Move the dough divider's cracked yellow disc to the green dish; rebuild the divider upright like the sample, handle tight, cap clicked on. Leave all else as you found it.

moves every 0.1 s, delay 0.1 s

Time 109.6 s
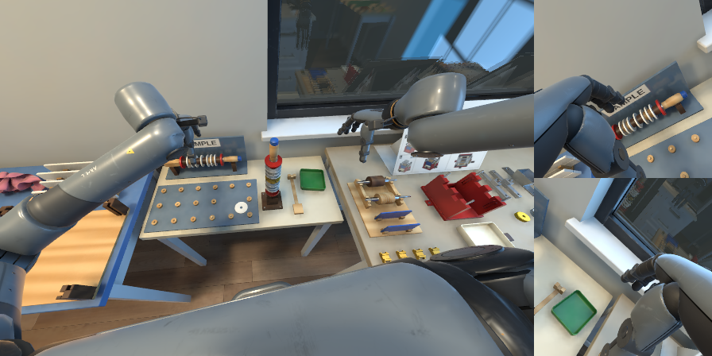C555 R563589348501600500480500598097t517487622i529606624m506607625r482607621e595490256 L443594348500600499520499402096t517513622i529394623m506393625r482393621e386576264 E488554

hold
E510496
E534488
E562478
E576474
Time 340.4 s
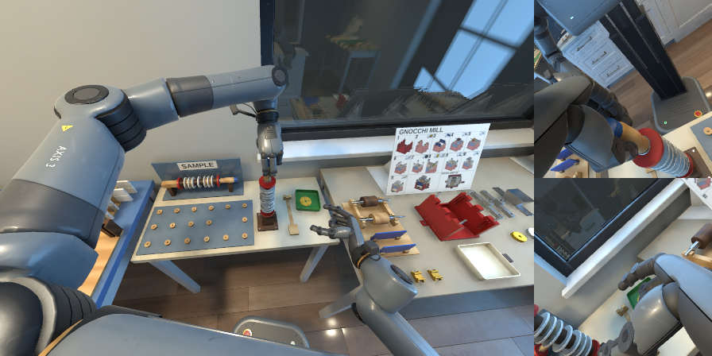C548 R542620320424534555562513578050t516501623i528591625m506544574r487540566e598599194 L498595350502600499501501600018t517471624i525436624m506436624r487458557e436537319 E508547

L499500500501537502500e526491502
L499500500501520502500
L499500500501507502500t501477492i499511497m500513495
L499500501501501501500t501476491i499511496m500513494
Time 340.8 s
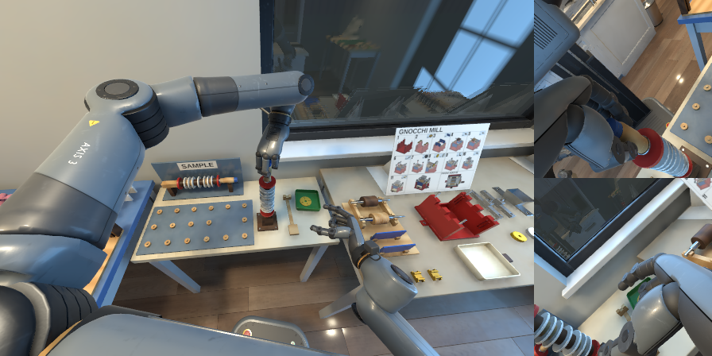C548 R542620320424534555562513578050t516501623i528591625m506544574r487540566e598599194 L498596350501600499535501594018t516471623i525436624m506436624r486457556e442535320 E508547

hold
hold
Lt502476492i499510497
L499500500500499500500t501488497i500505499m500506498
L499500500500496500500t500501500i500500501m500500501
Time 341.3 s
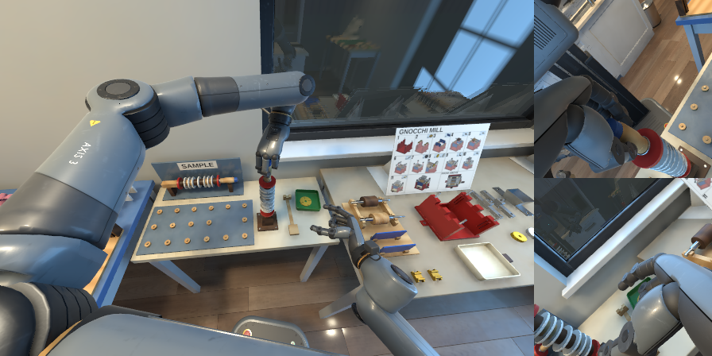C548 R542620320424534555562513578050t516501623i528591625m506544574r487540566e598599194 L498596351500600500535500594018t516471623i525436624m506436624r486457556e443535320 E508547

L500500500500488500500i500499500m500499500
L500500500500478500500t500501500i500498500m500499500e490497499
L499501500500462500500t501501499i500498499m500498499
L499500500500449500500t501502500i500497500m500497500e464494493
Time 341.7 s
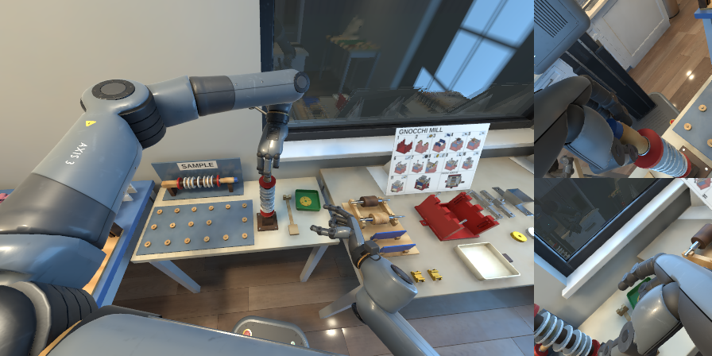C548 R542620320424534555562513578050t516501623i528591625m506544574r487540566e598599194 L498596351500600500510500599024t515474624i525434625m506434625r486457556e437534319 E508547

L499500499500442499500t501505500i501494500m500494500r500502504
L499498499500440499500t501504500m500496500r500501505e450487483
L499499499500440499500i500497500r500501505
L500499500500441499500r500501506e456479474
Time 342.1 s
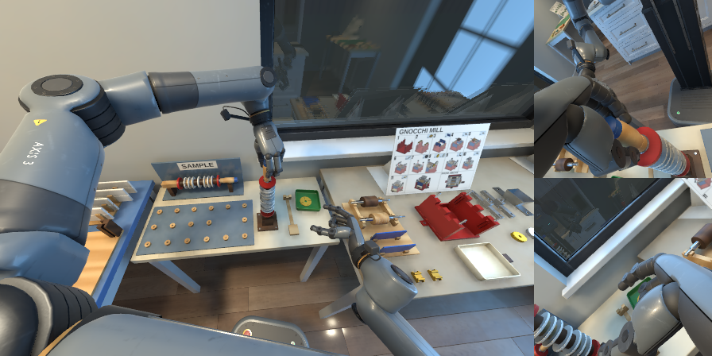C548 R542620320424534555562513578050t516501623i528591625m506544574r487540566e598599193 L498596350499600500440499580032t517478623i526429625m506429625r487458559e423531315 E508547

L501499499500446499500
L501499499501449499500r500501504
L501499499501457499500e485473478
L501499499501467498500
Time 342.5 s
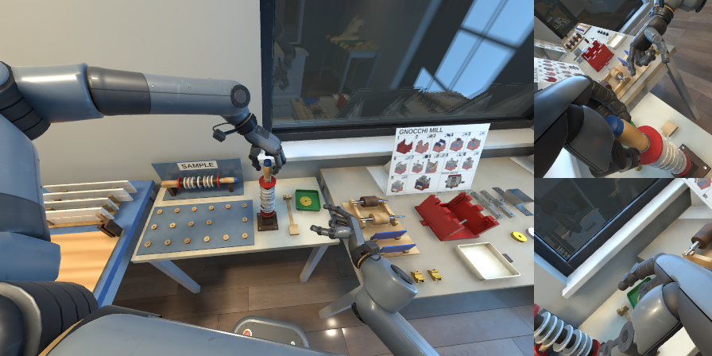C548 R542620320424534555562513578050t516501623i528591625m506544574r487540566e598599194 L498596350499600499400499500033t517479623i526428625m506429624r487460566e407518302 E508547

L501499500501473499500t500499500
L501500500500474500500e507472488
L500500500500475500500e507477490
L500500499500475500500e497495495
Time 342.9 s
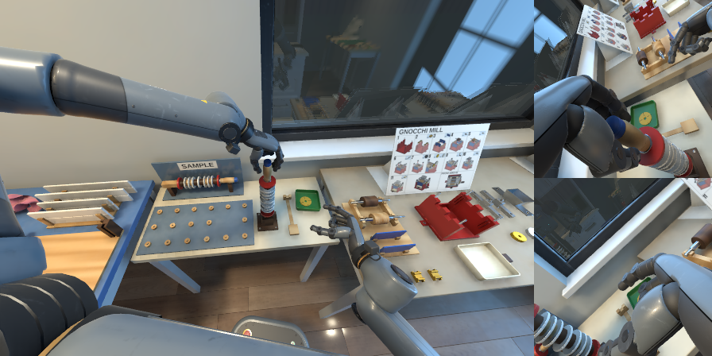C548 R542620320424534555562513578050t516501623i528591625m506544574r487540566e598599194 L498596350499600499409499459033t517478623i526428625m506429624r487460566e408508297 E508547

L501500498500473499500e489513500
L500500500501472499500e489518503
L500500501501472499500
L501499501500464500500
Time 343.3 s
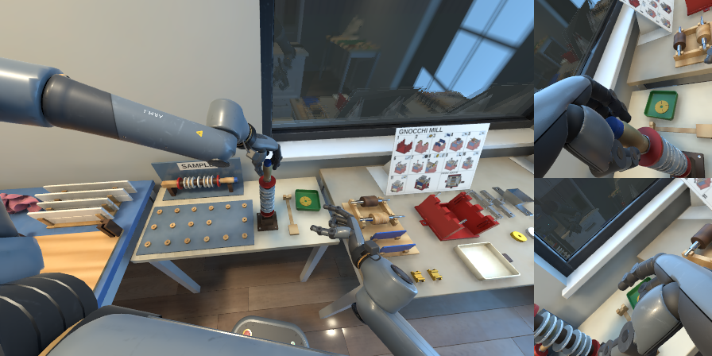C548 R542620320424534555562513578050t516501623i528591625m506544574r487540566e598599194 L498596350500600499433499426032t517478623i526428625m506429624r487460566e405513298 E508547

L501500500500451500500
L502500500500444500500e535494520
L502500501500441500500
L501500501500440500500e554490520
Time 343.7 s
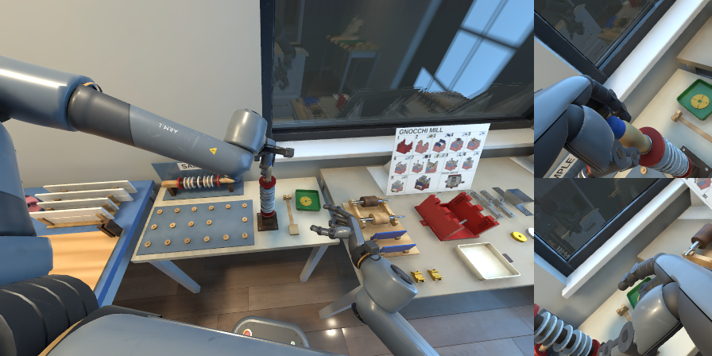C548 R542620320424534555562513578050t516501623i528591625m506544574r487540566e598599194 L498596351501600499500499400032t517478623i526428625m506429624r487460566e418512306 E508547

L500500500500440500500
L500499500500444501500
L500501499499450501500e542505511
L500501498499466501500
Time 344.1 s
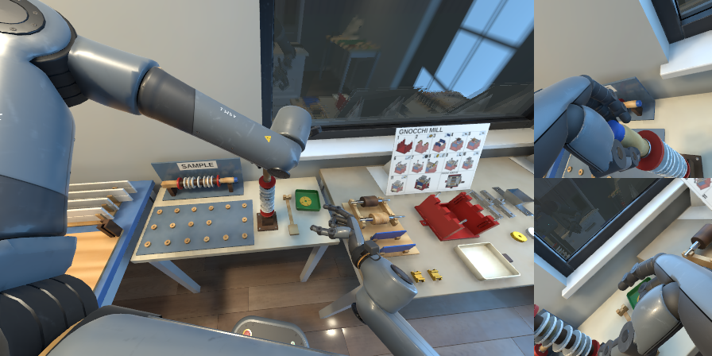C548 R542620320424534555562513578050t516501623i528591625m506544574r487540566e598599194 L498596351501600501575500434033t517478623i526428625m506429624r487460566e437512312 E508547

L500500498499485501500
L500500499
hold
Lt500501500
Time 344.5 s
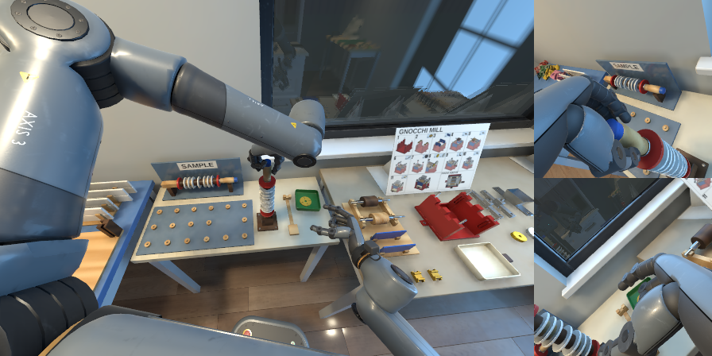C548 R542620320424534555562513578050t516501623i528591625m506544574r487540566e598599194 L498596351500600500588500452033t517478623i526428625m506429624r487460566e441513313 E508547

Lt500496500i500505500m500505500
hold
Li500505500m500505500
L500500500t500497500i500505500m500505500
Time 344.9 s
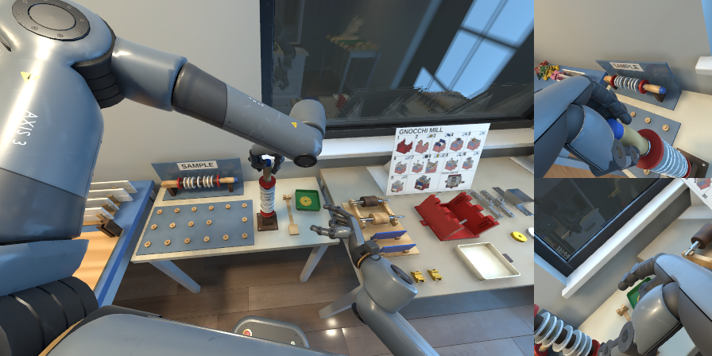C548 R542620320424534555562513578050t516501623i528591625m506544574r487540566e598599194 L498596351500600500588500452025t517475623i525433625m506433624r487460566e441513313 E508547

Lt500497500i500505500m500505500
Lt500502500i500505500m500500499
Lt500499500i500501500m500501500
Lt501487497i500505498m500506498r500500499
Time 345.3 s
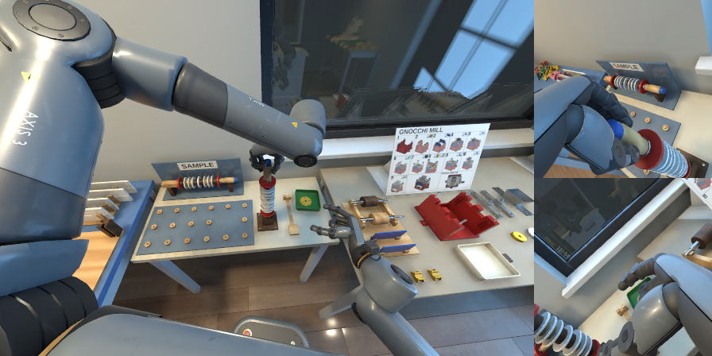C548 R542620320424534555562513578050t516501623i528591625m506544574r487540566e598599194 L498596351500600500588500452023t517476624i525437625m506435624r487460566e441513313 E508547

L500500500500509500500t502476493i499509497m500511496r500500497
L500500500500524500500t502479494m500509496
L499500500500539500500i499510497m500510496r500500497
L499500500500551500500t501480494r500500497e459495488
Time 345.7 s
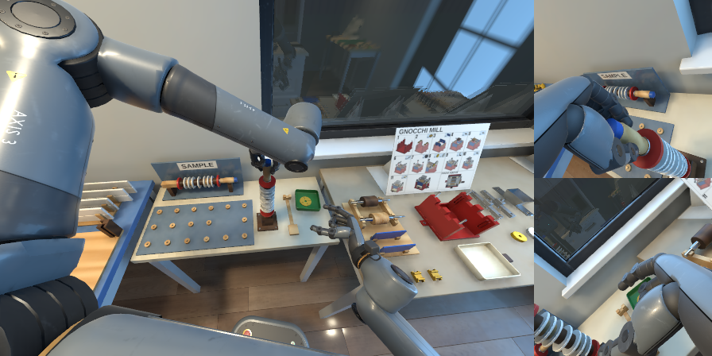C548 R542620320424534555562513578050t516501623i528591625m506544574r487540566e598599194 L498596351500600499574500433019t517473623i525437625m506437624r487460564e437512312 E508547

L499500499500558500500t502477492i499512496m500512495r500500497
L500500499500559499500t502474492i499513496m500513495r500500497e447504481
L500500499500560499500t503473490i499514495m500514494r500500497
L499500499500559500500e456508478
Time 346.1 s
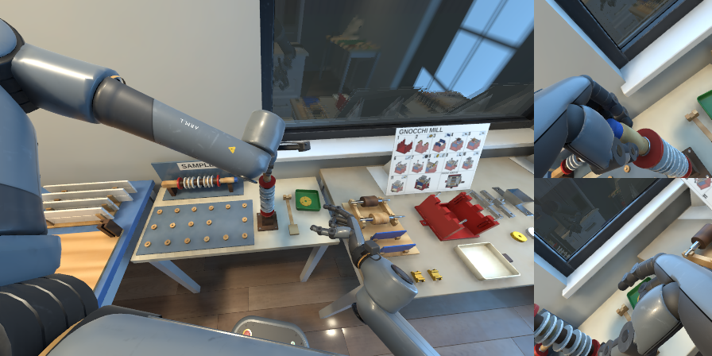C548 R542620320424534555562513578050t516501623i528591625m506544574r487540566e598599194 L499596351500600499486499401019t517472623i525437625m506437624r487460559e413513304 E508547

L499500500501553500500r500499498
L499500501500542499500e486495486
L499500501499535499500
L500500501500533499500r500499499
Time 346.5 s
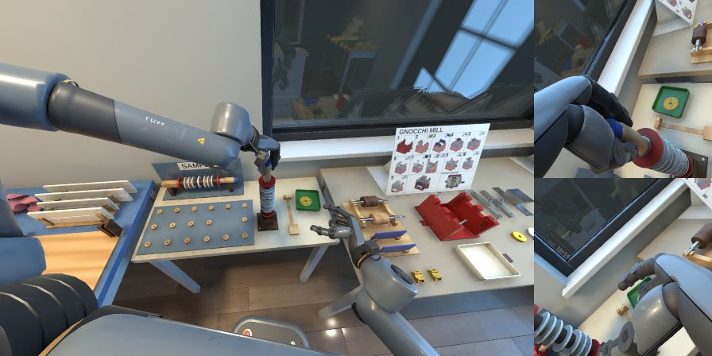C548 R542620320424534555562513578050t516501623i528591625m506544574r487540566e598599194 L498596350499600499427499432018t517472623i525437624m506437624r487459558e406512298 E508547

L500500501500531500500
L499500501500528500500e499509505
L500500501500528500500e492526510
L499500501500529500500e492533512
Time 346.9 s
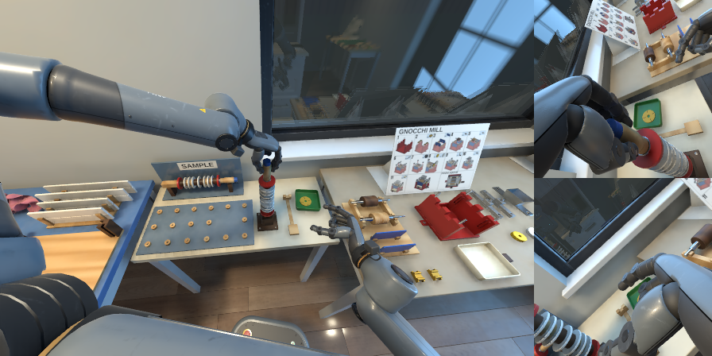C548 R542620320424534555562513578050t516501623i528591625m506544574r487540566e598599194 L498596350500600500405500470018t517472623i525437624m506437624r487458557e405516300 E508547

L498500501500534501500
L499500500500540501500
L501500500500545500500
L501500500500552501500
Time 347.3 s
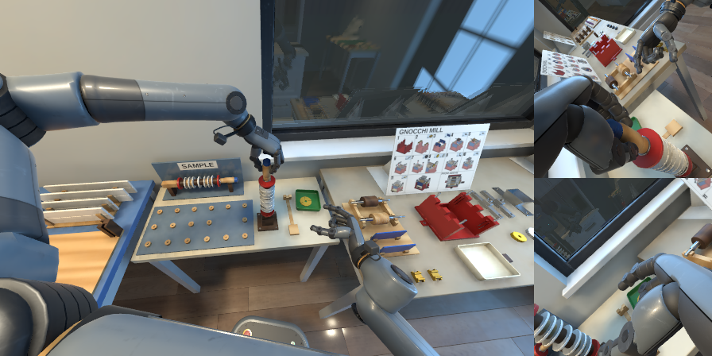C548 R542620320424534555562513578050t516501623i528591625m506544574r487540566e598599194 L498596350500600500404500527018t517472623i525437624m506437624r487458557e408528307 E508547

L500500500500557501500e541520527
L500500500499559501500
L500500501500560501500e553510521
L500500501501560502500
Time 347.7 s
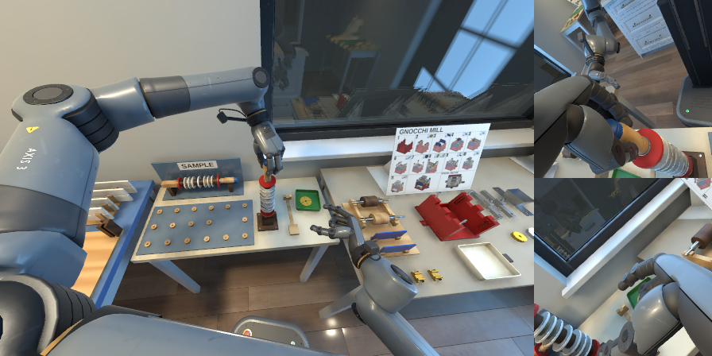C548 R542620320424534555562513578050t516501623i528591625m506544574r487540566e598599193 L498596350502600499459501591018t517472623i525437624m506437624r487458557e427536317 E508547

L500500500501557502500
L500500500501549502500e535501505
L499500501501537502500e526489501
L499500501501520502500
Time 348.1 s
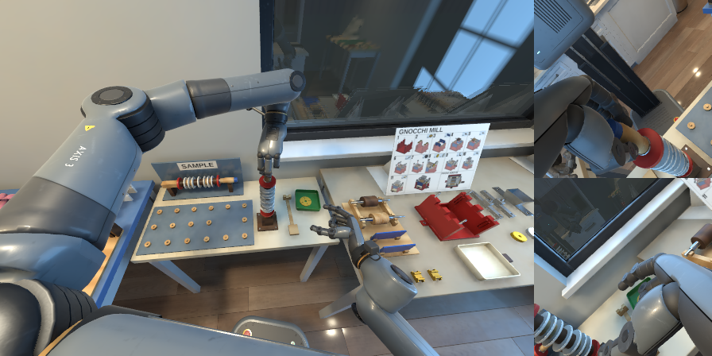C548 R542621320424534555562513578050t516501623i528591625m506544574r487540566e598599194 L498596351501600499529501596018t517472623i525437624m506437624r487458557e442536320 E508547

L499500500501507501500
L499500500
hold
hold
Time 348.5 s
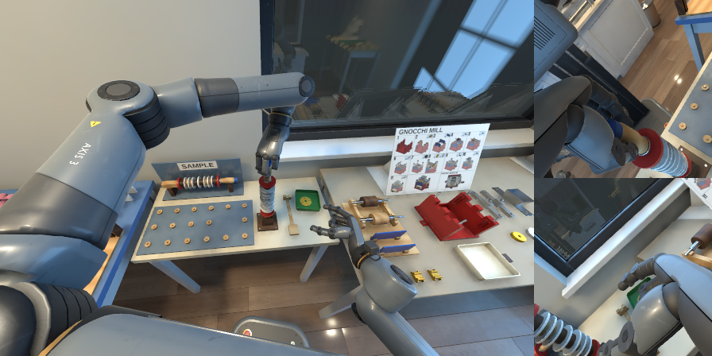C548 R542621320424534555562513578050t516501623i528591625m506544574r487540566e598599194 L498596351501600499535500594018t517472623i525437624m506437624r487458557e443535320 E508547

Lt502474491i499513496r500499500
L500500500500499500500t501487497i500506498m500507497
L500500500500496500500t500501500i500499500m500501500r500501500
L500500500500488500500m500499500r500501500
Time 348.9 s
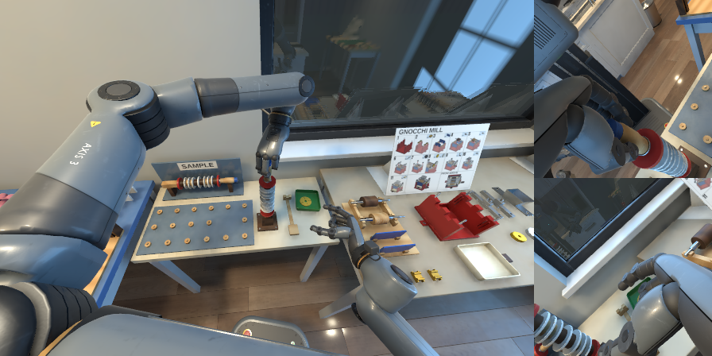C548 R542621320424534555562513578050t516501623i528591625m506544574r487540566e598599194 L498596351500600499533500594020t517473623i525437625m506436625r486457557e442535320 E508547

L499500500500478500500t500501500i500498500m500498500e490497499
L499500501500462500500t500501500i500498500m500498500
L500500500500448500500t501503500i500497500m500497500e464494493
L499500500500442499500t501505500i501494500m500494500r500501504
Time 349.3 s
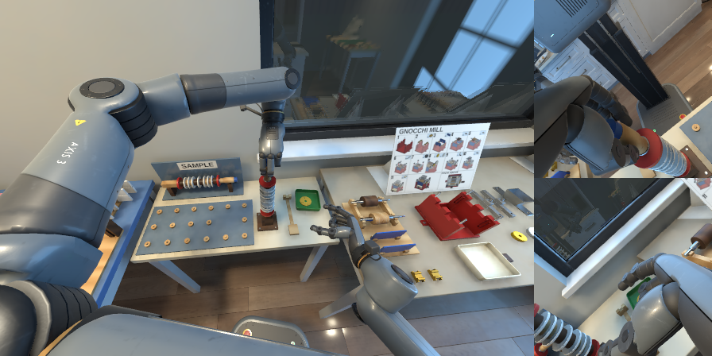C548 R542620320424534555562513578050t516501623i528591625m506544574r487540566e598599194 L498596350499600500479500598025t517476623i525434625m506433625r487458557e433533318 E508547

L499499500500441499500t500503500r500501505e450488483
L499499499500440499500r500500506
L500498499500441499500t500499500r500500506e455480474
L501499499500446499500
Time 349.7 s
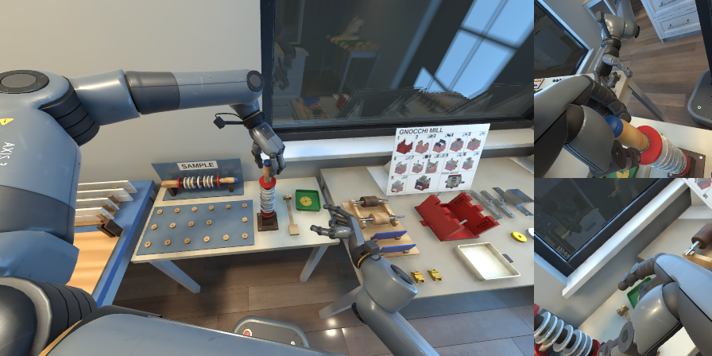C548 R542620320424534555562513578050t516501623i528591625m506544574r487540566e598599194 L498596351499600500416499555034t517479623i526429625m506428625r487459563e418529313 E508547

L501499499500450499500r500501503e475474475
L501500499501457499500
L501499500501466499500
L501499499501473499500e501475487
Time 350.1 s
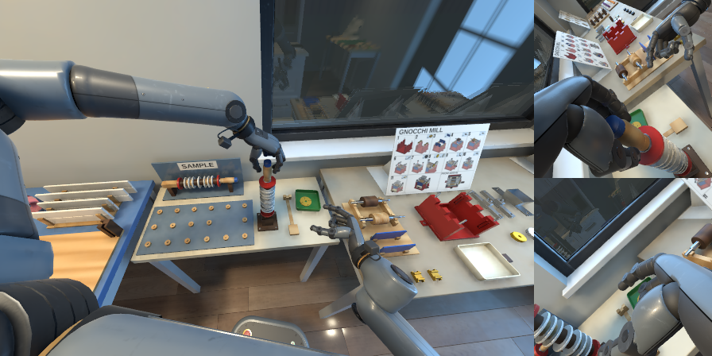C548 R542620320424534555562513578050t516501623i528591625m506544574r487540566e598599194 L498596351499600499402499482033t517478623i526429625m506428625r487460567e406517301 E508547

L500500500501474499500
L500500500500475499500
L501500498500475500500e498496495
L501500498500473500500
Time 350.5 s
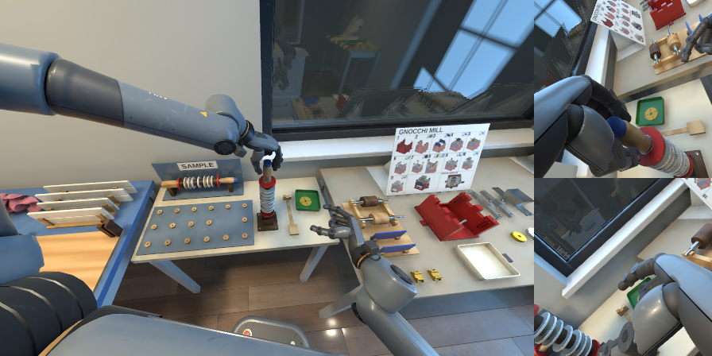C548 R542620320424534555562513578050t516501623i528591625m506544574r487540566e598599194 L498596351499600499416499446033t517478623i526429625m506428625r487460567e407509297 E508547

L500500500500471499500
L500499501501471499500
L501500501500462500500
L502500501500450500500
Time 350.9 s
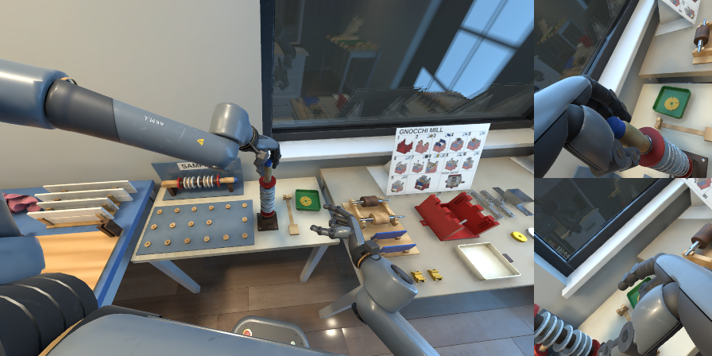C548 R542620320424534555562513578050t516501623i528591625m506544574r487540566e598599194 L498596350500600499443499418033t517478623i526429625m506428625r487460567e406512298 E508547

L502500500500443500500e536494520
L501500500500441500500
L501500501500441500500e553491519
L500500500500440500500
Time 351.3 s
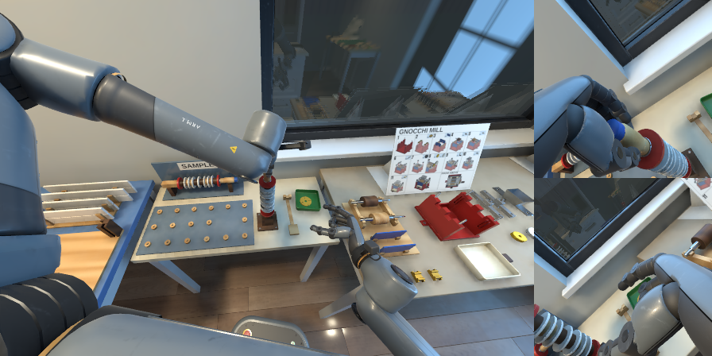C548 R542620320424534555562513578050t516501623i528591625m506544574r487540566e598599194 L498596351501600499524499403033t517478623i526429625m506428625r487460567e419511306 E508547

L500500499500444501500
L500501499499451501500e541505509
L500500499499468501500
L500499499499487501500
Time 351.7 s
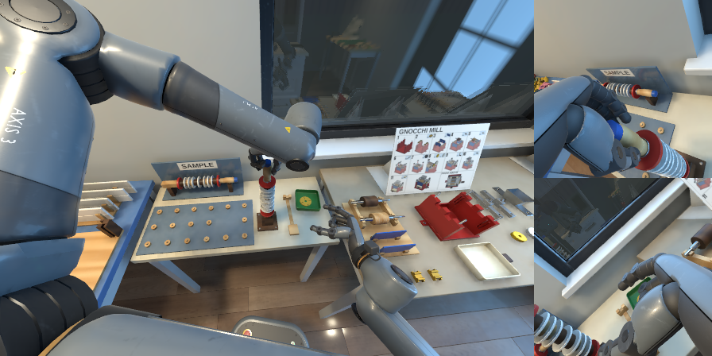C548 R542620320424534555562513578050t516501623i528591625m506544574r487540566e598599194 L498596351501600501585500448033t517478623i526429625m506428625r487460567e439511312 E508547

hold
hold
L500501499t500499500i500501500m500502500
Lt500495500i500505500m500506500
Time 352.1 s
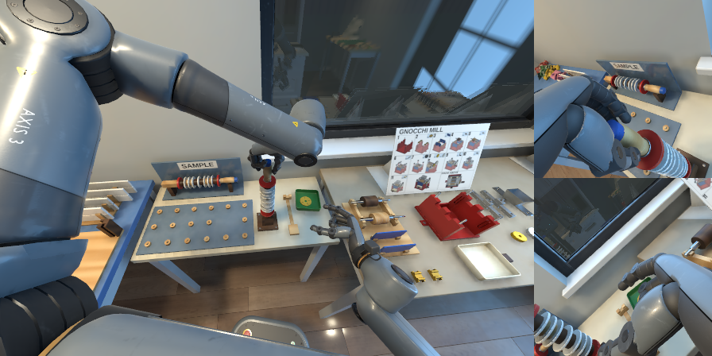C548 R542620320424534555562513578050t516501623i528591625m506544574r487540566e598599194 L498596351500600500588500452032t517478623i526429625m506429625r487460567e442511312 E508547

hold
Li500505500m500506500
Lt500496500i500505500m500506500
Lt500501500i500505500m500501499
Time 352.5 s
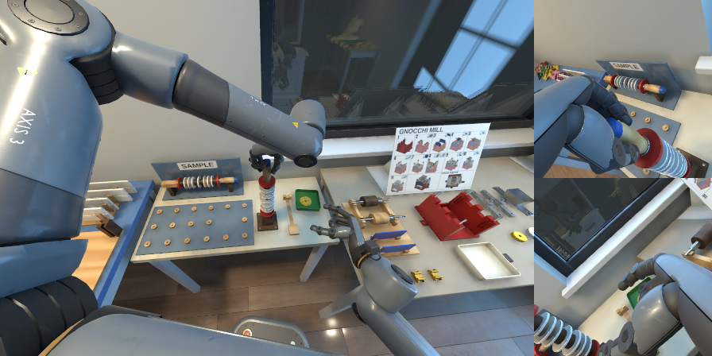C548 R542620320424534555562513578050t516501623i528591625m506544574r487540566e598599194 L498596351500600500588500452023t517474624i525435625m506435625r487460567e442511312 E508547

Li500503500
Lt501487497i500505498m500507497r500500499
Lt503471491i499511496m500514495r500500497
L499500500500509500500t503471490i499512496m500514495
L499499500500523500500t503470489i499513496m500515494r500500497
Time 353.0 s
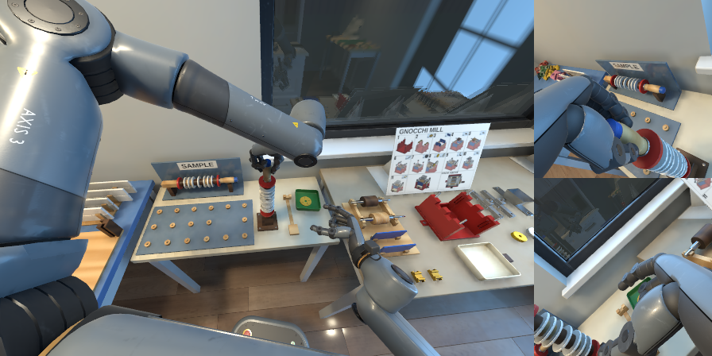C548 R542620320424534555562513578050t516501623i528591625m506544574r487540566e598599194 L498596351500600500585500448019t517472623i525437624m506436624r487460564e441511312 E508547

L499499499500536500500t503470488i499514495m500516493r500500497
L499499499500545500500t503467486i499515494m500518492r500500497e464494490
L499500499500551499500t504464483i499517493m500520490r500500497
L500499499500553499500t505460480i498519492m500522489r500500497e453502484
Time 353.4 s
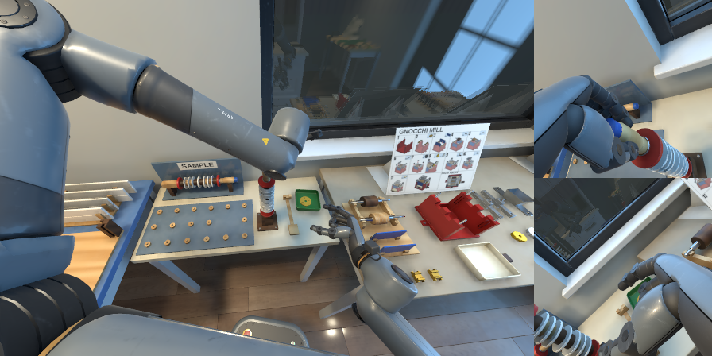C548 R542620320424534555562513578050t516501623i528591625m506544574r487540566e598599194 L498596351500600499537499407018t517471623i525437624m506436624r487460561e426510308 E508547

L500499499500553500500i498520492
L500499500501552500500r500499498e457508481
L499499500500552499500
L499500499500551499500e473503483
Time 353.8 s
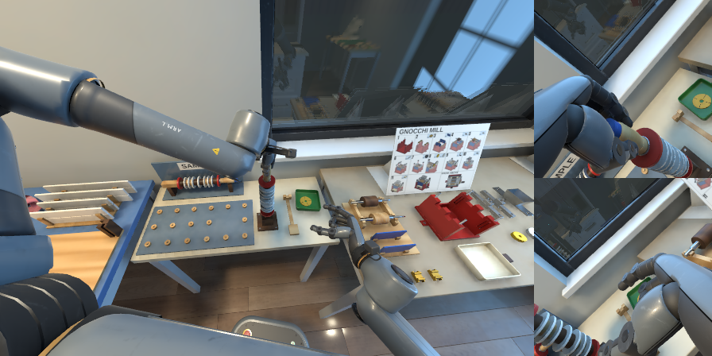C548 R542620320424534555562513578050t516501623i528591625m506544574r487540566e598599194 L499596350499600499460499408017t518471623i525438624m506436624r487459558e409512301 E508547

L499500500500546499500r500499499
L499500501500537500500
L500499501500524499500
L500499501499510499500
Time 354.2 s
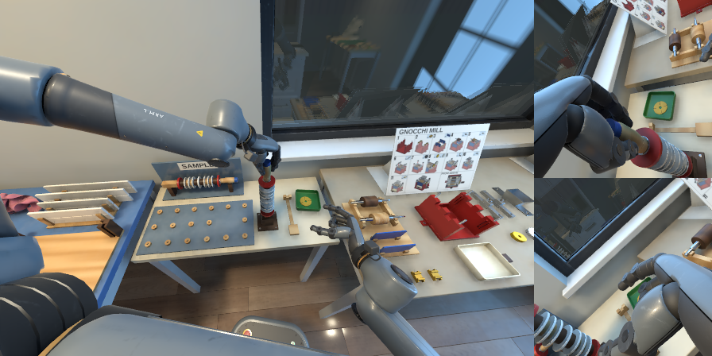C548 R542620320424534555562513578050t516501623i528591625m506544574r487540566e598599194 L498596350500600500419500441017t518471623i525438624m506436624r487458557e406511298 E508547

Lt503464483i499518493m500521490r500499499
Lt502470488i499514495m500518492
Lt502472489i499513495m500517492
hold
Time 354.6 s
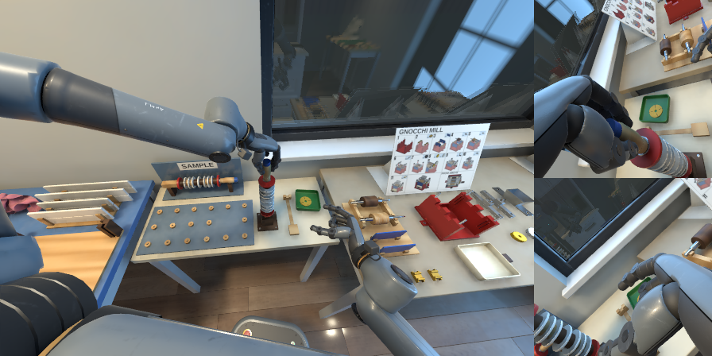C548 R542620320424534555562513578050t516501623i528591625m506544574r487540566e598599194 L498596350500600499417500445018t517471623i525437624m506436625r486457556e406510297 E508547

L500499500500502500500
L500499500500508501500
L500499500500513501500
L500499500500515500500
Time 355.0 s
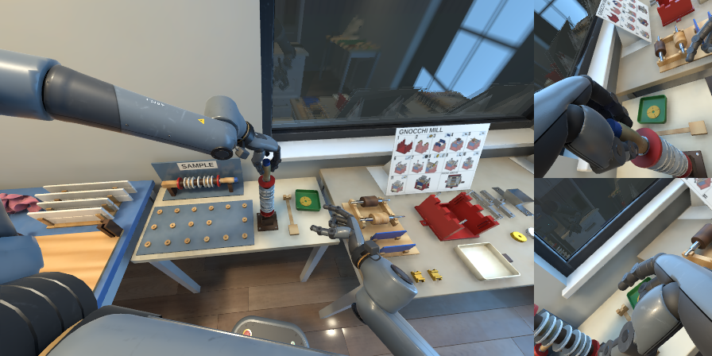C548 R542620320424534555562513578050t516501623i528591625m506544574r487540566e598599194 L498596350500600499413499452018t517471623i525437624m506436624r486457556e407510297 E508547

L500499500500515500500e500506504
L500499500500516500500
L500499499500516500500
L500499500500516500500
